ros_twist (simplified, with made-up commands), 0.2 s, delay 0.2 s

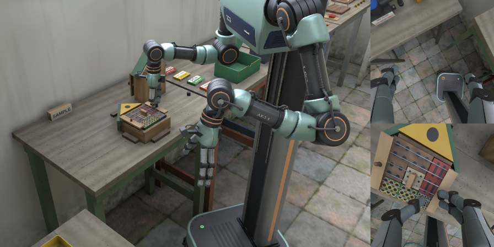R 350 -250 963, 0 0 -100, -48 -88 0, 24, tips 0 -21 146, 12 20 146, -12 20 146. L 385 313 1079, 25 0 -97, 0 -100 0, 126, tips 0 75 145, 12 -74 147, -12 -74 147. Base. Camera 716 1097 1801, -29 -77 -56, -94 33 3

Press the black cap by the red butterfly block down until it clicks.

right_twist: {linear: {x: -0.005, y: -0.001, z: -0.022}, angular: {x: 0.00, y: 0.00, z: 0.00}}
right_gripper: {position: 0.025}
right_thumb: {thumb_x: 0.000, thumb_y: 0.000, thumb_z: 0.000}
right_index: {index_x: 0.000, index_y: 0.006, index_z: -0.001}
right_middle: {middle_x: 0.000, middle_y: 0.000, middle_z: 0.000}
left_twist: {linear: {x: -0.002, y: 0.000, z: 0.001}, angular: {x: 0.00, y: 0.00, z: 0.00}}
left_gripper: {position: 0.126}
left_thumb: {thumb_x: 0.000, thumb_y: 0.000, thumb_z: 0.000}
left_index: {index_x: 0.000, index_y: 0.000, index_z: 0.000}
left_middle: {middle_x: 0.000, middle_y: 0.000, middle_z: 0.000}
cmd_vel: {linear: {x: 0.000, y: 0.000}, angular: {z: 0.00}}
